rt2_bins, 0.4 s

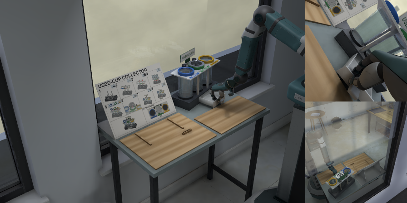R 71 -533 48, -15 -15 -98, 21 -97 12, 1, tips 16 39 124, 20 55 125, 7 54 125. Base. Camera 1549 538 1077, -58 -64 -50, -73 68 -3

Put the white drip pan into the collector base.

0 129 120 128 128 128 128 254 128 128 128 128 128 128 128 128 128 128 128 128
